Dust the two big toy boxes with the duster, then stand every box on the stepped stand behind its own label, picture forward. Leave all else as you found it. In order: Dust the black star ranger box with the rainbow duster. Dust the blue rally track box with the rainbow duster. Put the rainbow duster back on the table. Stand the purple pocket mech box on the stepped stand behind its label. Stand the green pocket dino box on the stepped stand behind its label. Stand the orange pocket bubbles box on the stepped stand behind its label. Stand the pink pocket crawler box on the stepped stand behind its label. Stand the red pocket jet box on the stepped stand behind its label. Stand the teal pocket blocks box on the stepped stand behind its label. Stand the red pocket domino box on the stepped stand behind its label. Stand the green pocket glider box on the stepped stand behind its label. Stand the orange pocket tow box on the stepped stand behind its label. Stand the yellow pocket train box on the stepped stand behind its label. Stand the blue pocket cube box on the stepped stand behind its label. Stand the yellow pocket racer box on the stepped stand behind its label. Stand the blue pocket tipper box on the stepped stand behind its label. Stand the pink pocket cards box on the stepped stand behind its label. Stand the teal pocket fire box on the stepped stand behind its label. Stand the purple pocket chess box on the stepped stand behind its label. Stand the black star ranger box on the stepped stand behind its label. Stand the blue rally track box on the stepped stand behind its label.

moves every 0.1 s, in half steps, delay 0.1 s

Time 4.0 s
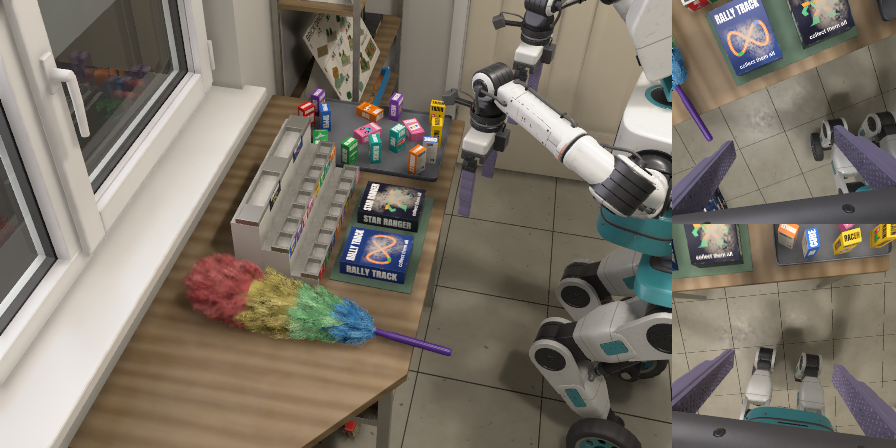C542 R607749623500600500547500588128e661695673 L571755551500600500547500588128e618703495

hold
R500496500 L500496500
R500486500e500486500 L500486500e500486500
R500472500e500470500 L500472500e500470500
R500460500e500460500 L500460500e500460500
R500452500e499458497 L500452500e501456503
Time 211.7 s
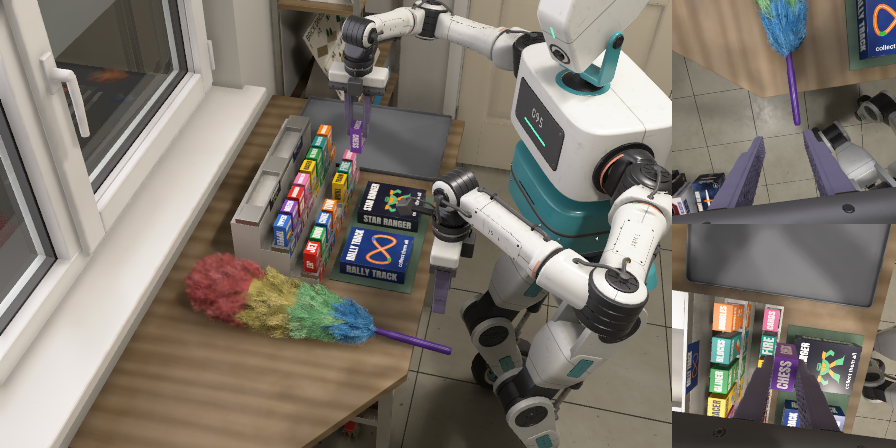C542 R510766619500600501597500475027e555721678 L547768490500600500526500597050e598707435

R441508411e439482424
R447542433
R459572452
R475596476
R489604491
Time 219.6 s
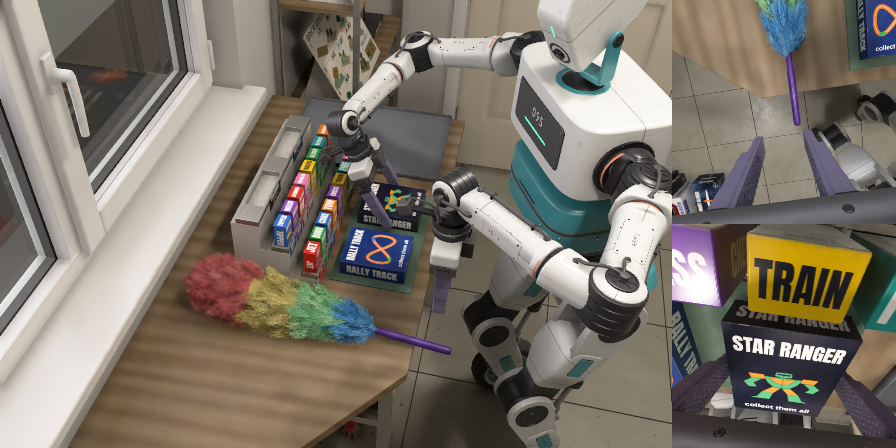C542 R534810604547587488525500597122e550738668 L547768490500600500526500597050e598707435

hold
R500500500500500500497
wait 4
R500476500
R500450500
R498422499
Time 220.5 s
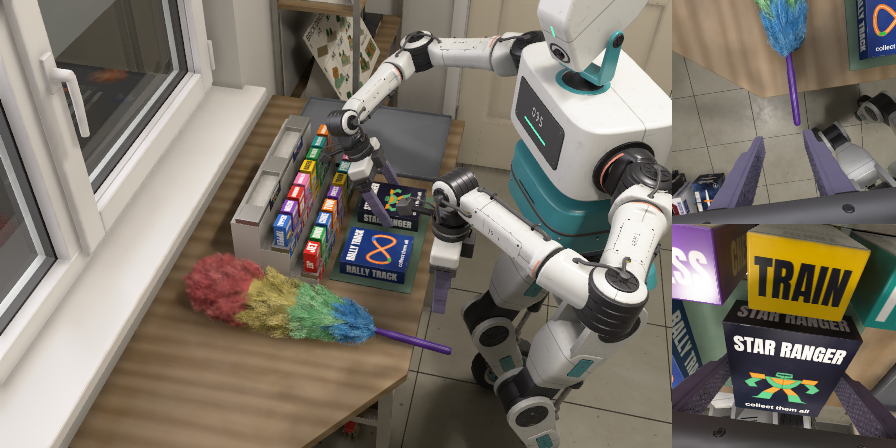C542 R534809604547587488525500597119e550737668 L547768490500600500526500597050e598707435

R500406500
R500420500
R500444500
R500472500
R500490500
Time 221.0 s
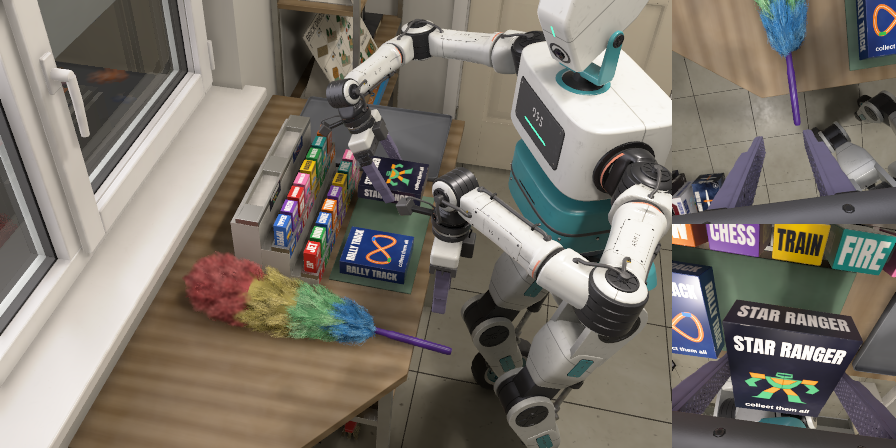C542 R534789603547588488526500597119e549730670 L547768490500600500526500597050e598707435

hold
hold
R496476500503500511500
R493448500506500525500
R484418500510500538500
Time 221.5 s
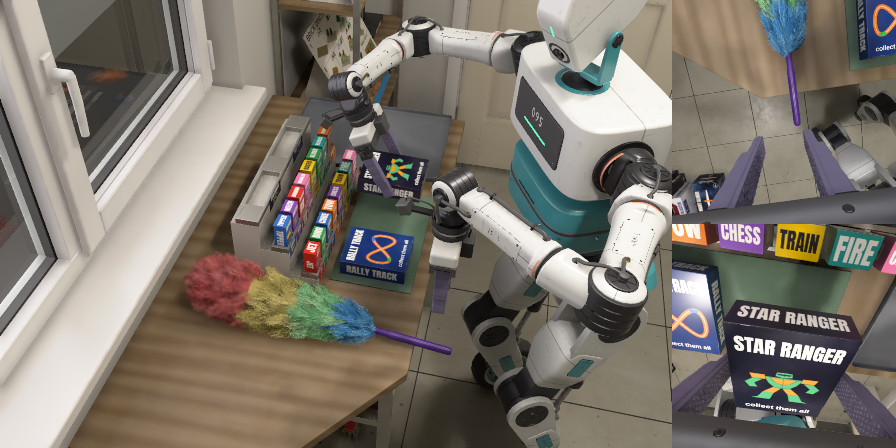C542 R533784604542590489526500597119e549729671 L547768490500600500526500597050e598707435

R471404499512500549500e497446505
R450410491515500553500e484446488
R427428482517500554500e474446473 Le500502500
R400452473515500553500e467450457
R379468465514500555500e466464452
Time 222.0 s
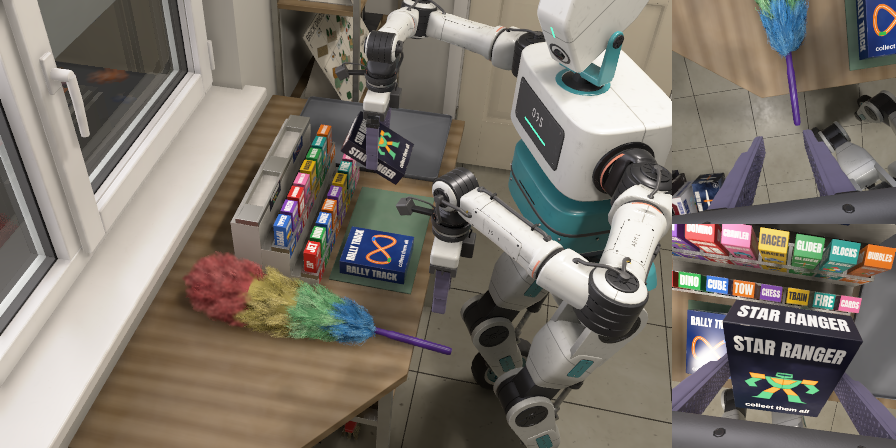C542 R519763601495600502526499597119e547715669 L547768490500600500526500597050e598707435

R370476460514500555500
R367474458514498555500
R366472459516498556500
R369472459514500558500
R371470458514500558500
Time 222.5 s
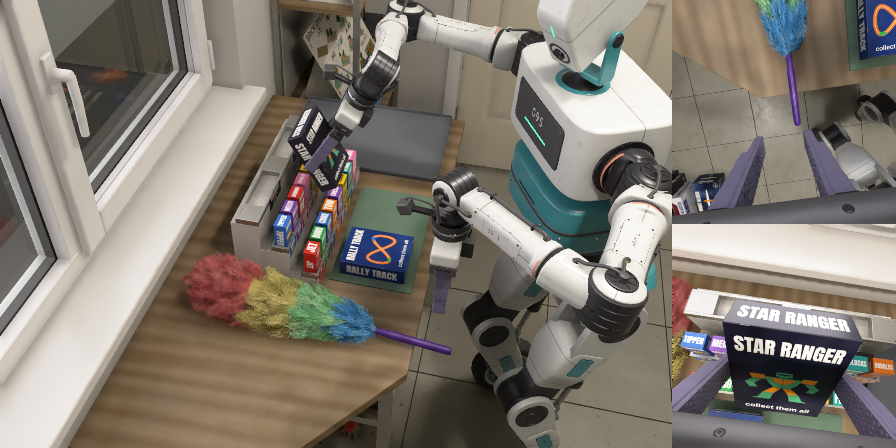C542 R484755590446583515526499597119e538709654 L547768490500600500526500597050e598707435

R376470461514500555500
R397474466512498547500
R420486473509498536500
R451508485506498522500
R476528493503500511500
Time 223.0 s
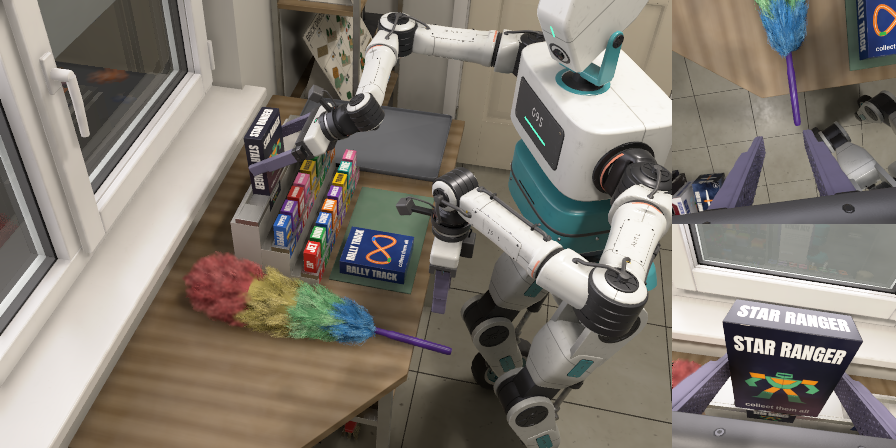C542 R456749580417552522526500597119e532710638 L547768490500600500526500597050e598707435

R493524500
hold
hold
hold
R498508499
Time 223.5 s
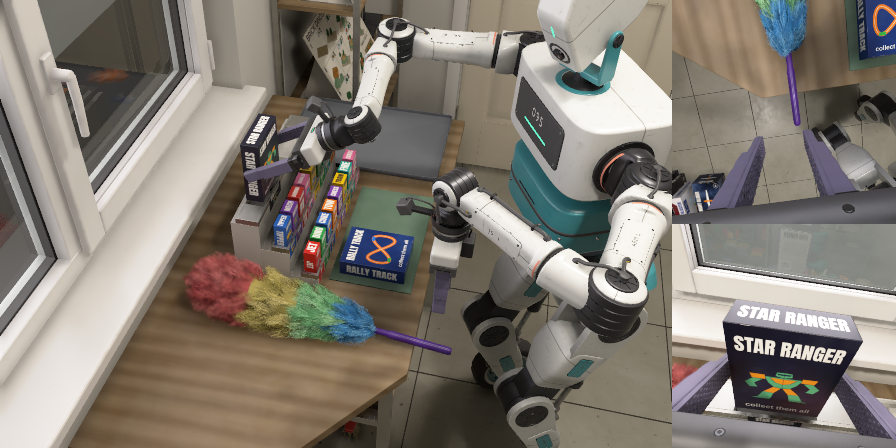C542 R455753580416549523526500597119e532713637 L547768490500600500526500597050e598707435

R498516499
R500520500
R500518500
R500516500
R501514498
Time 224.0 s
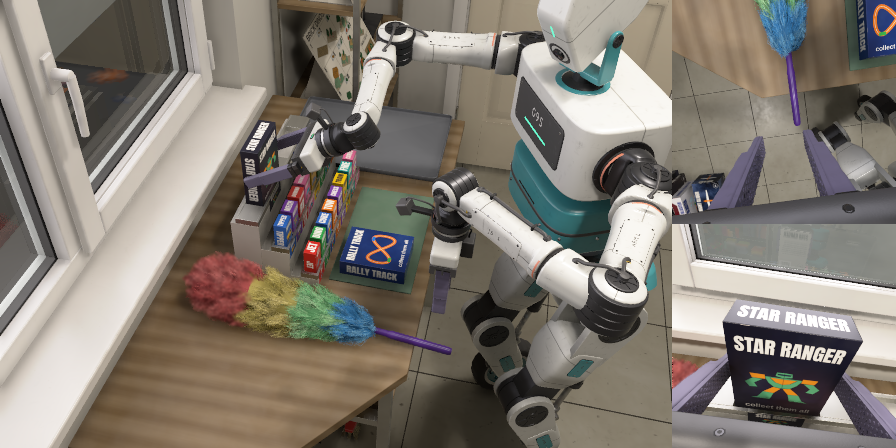C542 R454757580416549523526500597119e532715636 L547768490500600500526500597050e598707435

hold
hold
R500504500500498500509
hold
hold
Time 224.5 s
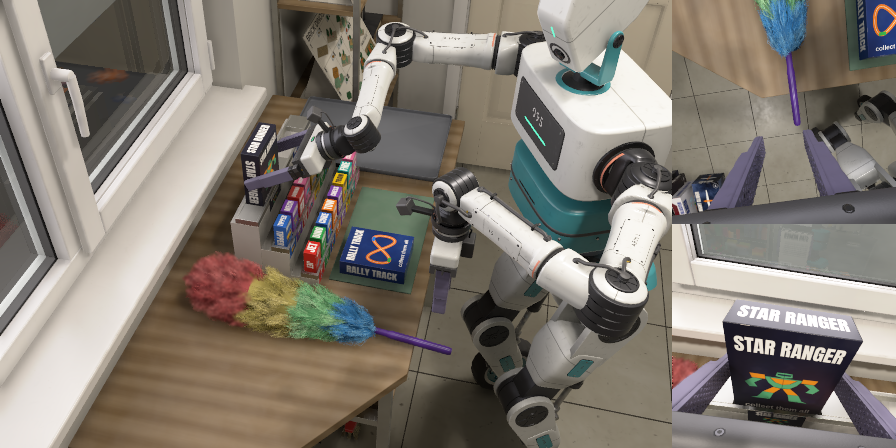C542 R454758580415549522525500597119e532715636 L547768490500600500526500597050e598707435

hold
hold
hold
R518482497
R533464492499500497500
R537452489497500486500
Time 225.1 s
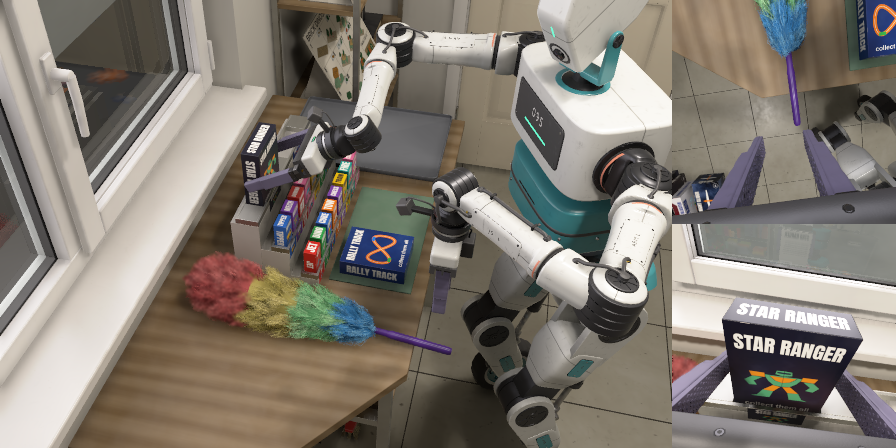C542 R456758580416549522525500597128e532715637 L547768490500600500526500597050e598707435

R534456490493502473500
R548490487490502459500
R568528480486500450500
R585554474484500444500
R595568473485500440500
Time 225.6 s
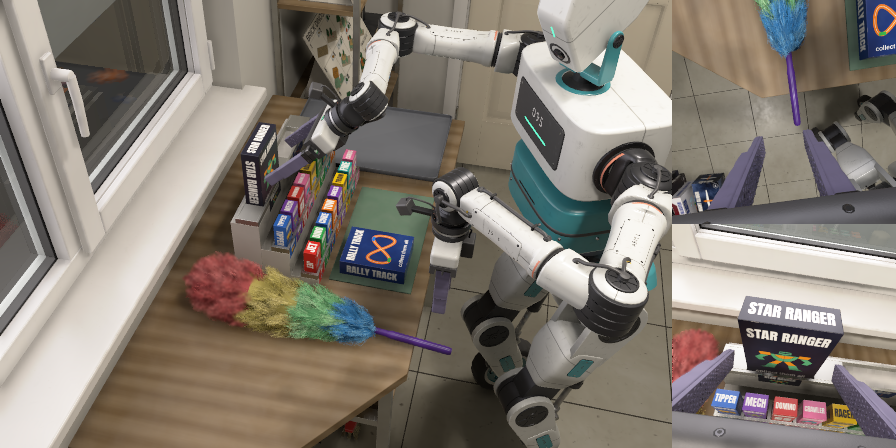C542 R469753576434573517525500597128e532709637 L547768490500600500526500597050e598707435

R602574470484500437500
R604572471483500439500
R606570470483500439500
R606568470483500439500
R605564469483500439500
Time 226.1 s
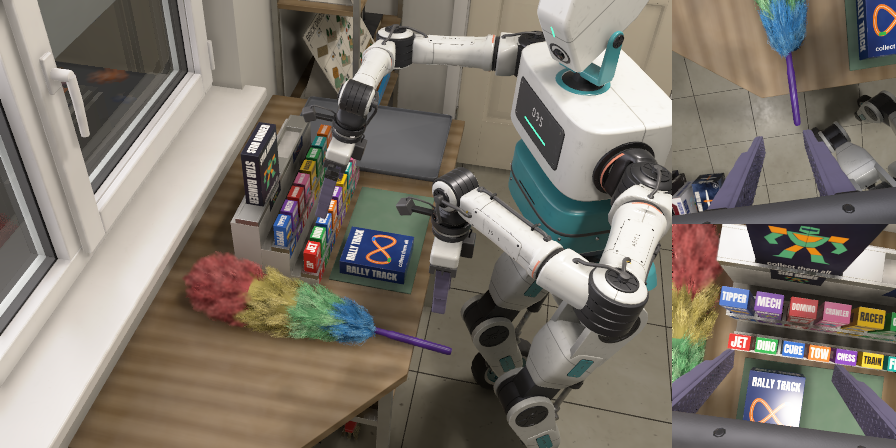C542 R497772568485599504525500597128e532717635 L547768490500600500526500597050e598707435

R602564470485500440500
R585568474485500440500
R564572482484500444500
R533564492489500463500
R511550497494500483500
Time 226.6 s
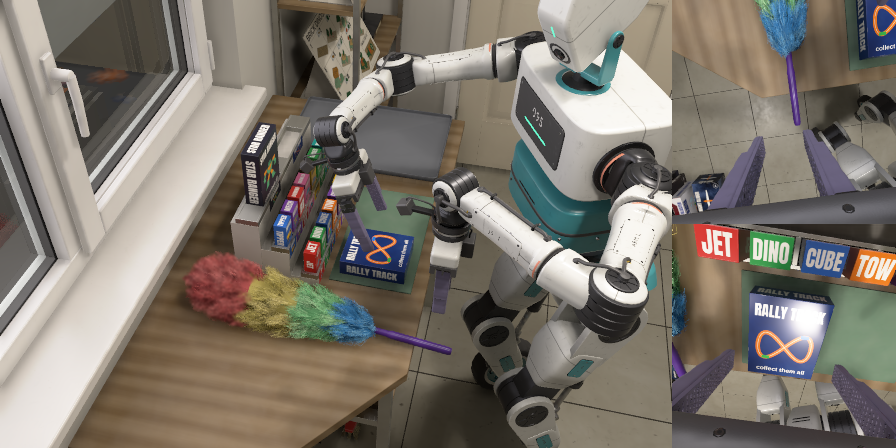C542 R520788562535593491525499597128e533734632 L547768490500600500526500597050e598707435

R503528499499500495500
hold
hold
hold
R498516499
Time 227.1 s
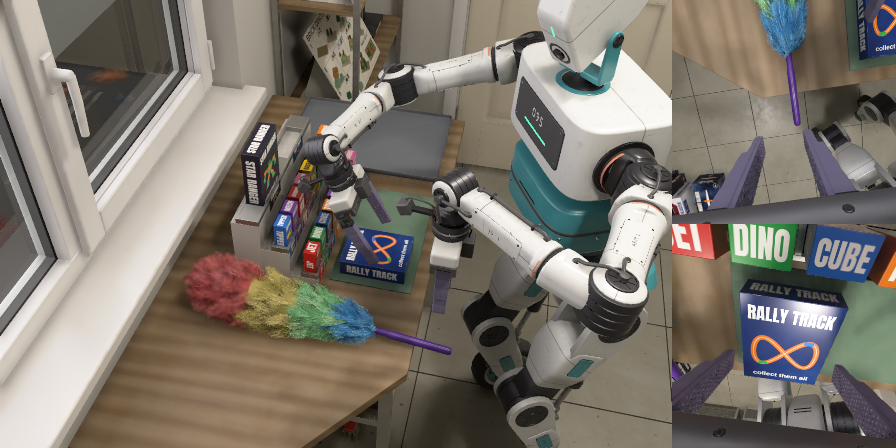C542 R523797561547587488525500597128e534738630 L547768490500600500526500597050e598707435

R498532499
R500544500
R499548502
R499544502
R500534500
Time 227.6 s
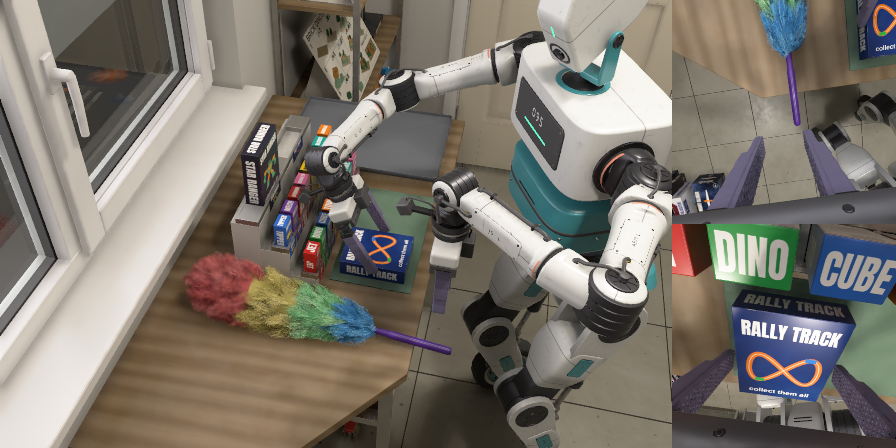C542 R523806561547587488525500597128e535741629 L547768490500600500526500597050e598707435

R498518499
hold
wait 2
R500500500500500500497
hold
hold
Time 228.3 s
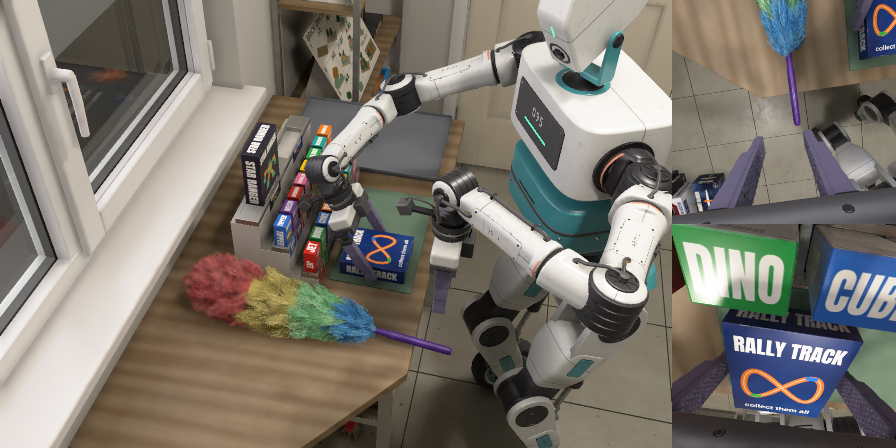C542 R523811561547587488525500597128e536743628 L547768490500600500526500597050e598707435

hold
R500500500500500500497
hold
R500500500500500500497
hold
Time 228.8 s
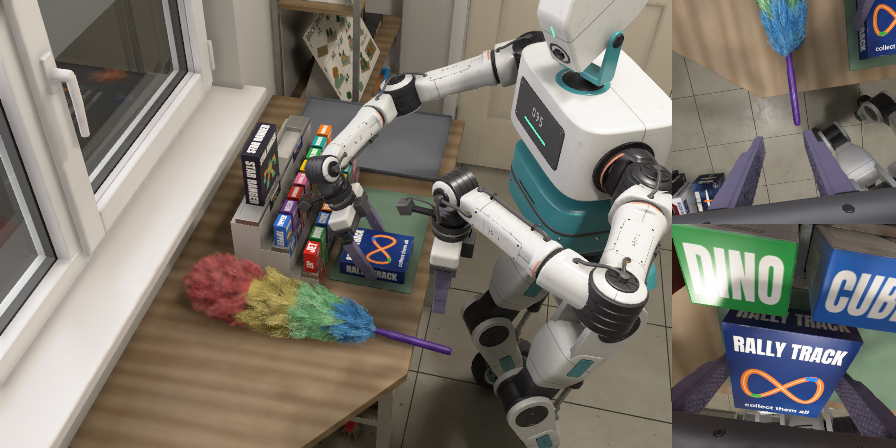C542 R522811561547587488525500597122e536743628 L547768490500600500526500597050e598707435

R500500500500500500497
hold
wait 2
R500476500
R500448500
R500420500
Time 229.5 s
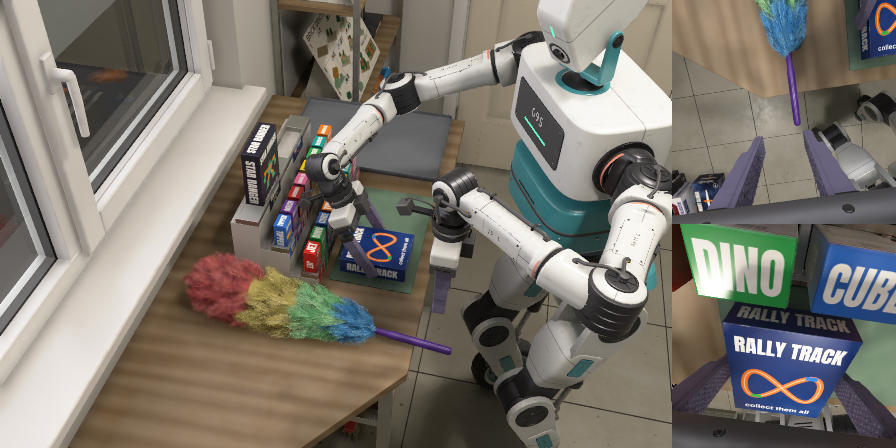C542 R523809561547587488525500597119e536742629 L547768490500600500526500597050e598707435

R500408500
R500420500
R501444498
R500472500
hold
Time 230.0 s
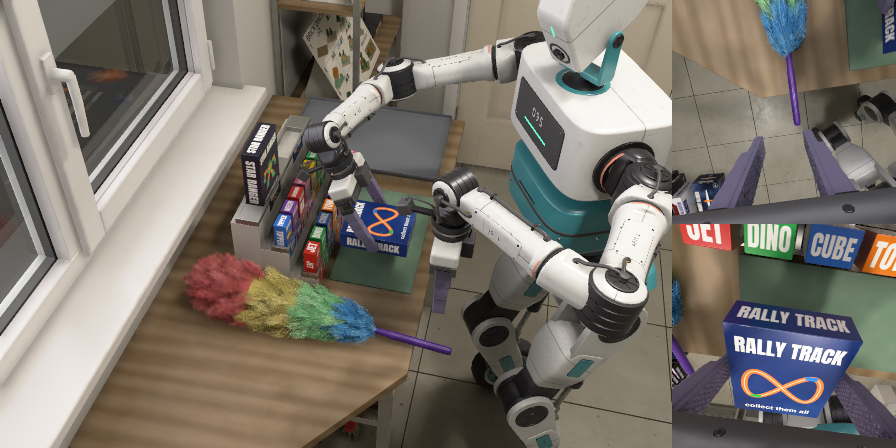C542 R523788561547588488525500597119e533734631 L547768490500600500526500597050e598707435

R500498500
hold
R499496502
R494482515503500511500
R484466530506500522500
R471446548509500536500
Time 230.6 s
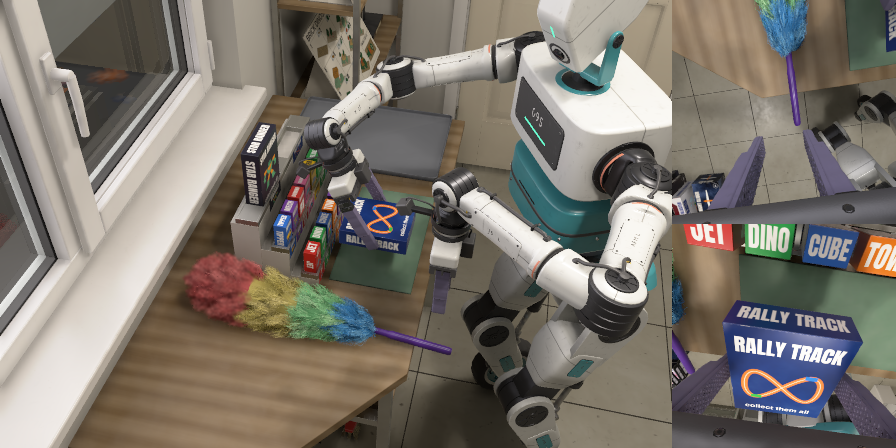C542 R522787562544589489525500597119e533733632 L547768490500600500526500597050e598707435

R460432562513500545500e504432563
R452426572514500550500e509426563
R445428577515500553500e515438560
R438432580516500556500e521450559
R433438581516500556500
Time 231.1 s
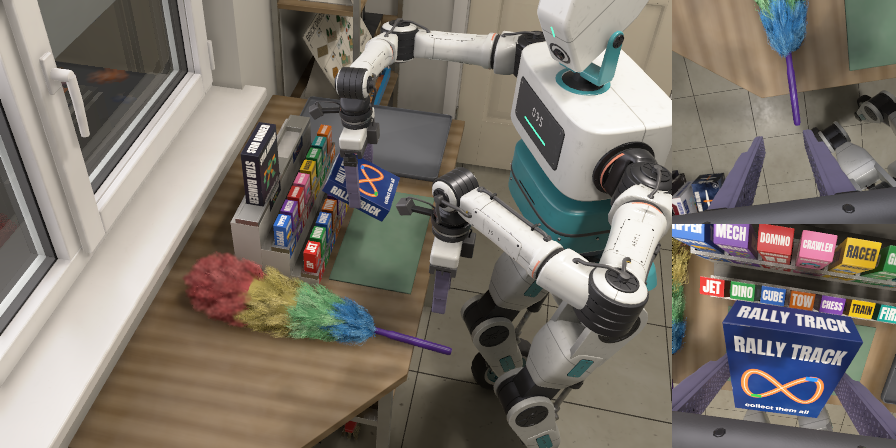C542 R512771577508600498525500597119e535717648 L547768490500600500526500597050e598707435

R427444582517500554500
R423450582517500554500
R418454582516500556500
R415460584516500556500
R412466585516500556500
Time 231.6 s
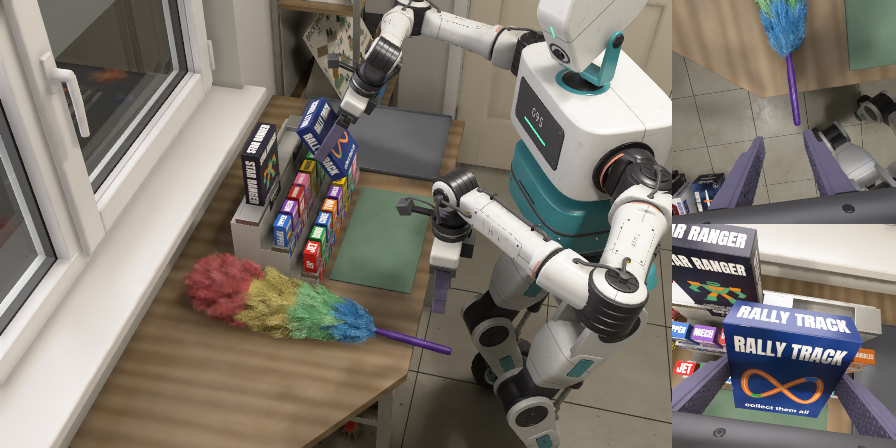C542 R490755601451586513525500597119e543710664 L547768490500600500526500597050e598707435

R412474580515500553500
R421484569512500547500
R437496555511500537500
R462514533507500523500
R482526515503500511500
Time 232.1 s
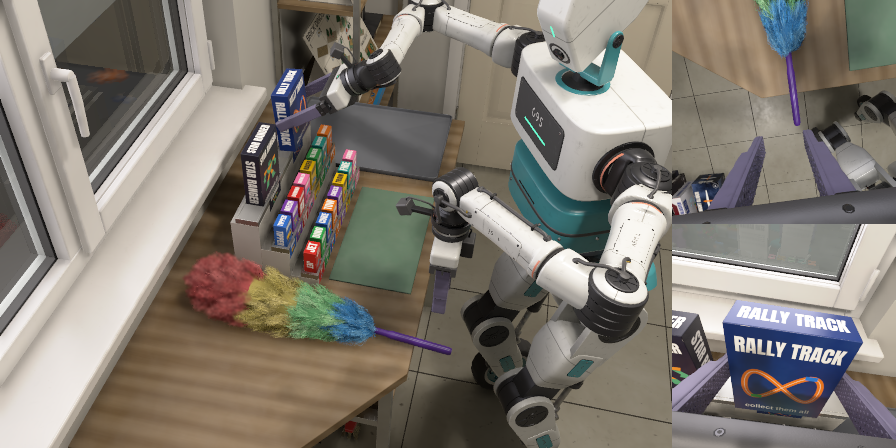C542 R468749622418553522525500597119e553715676 L547768490500600500526500597050e598707435

R492520505
hold
hold
hold
R501506498
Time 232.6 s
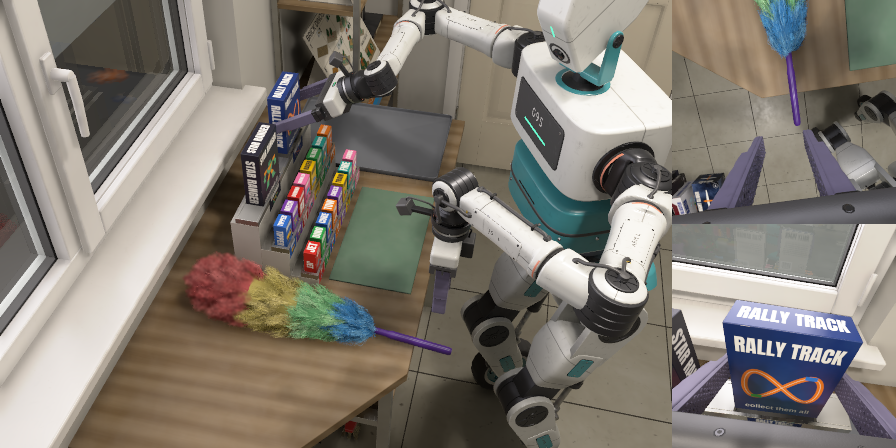C542 R466753624416549522525500597119e554717677 L547768490500600500526500597050e598707435

R501514498
R501520498
R500518500
R502516501
R502512501
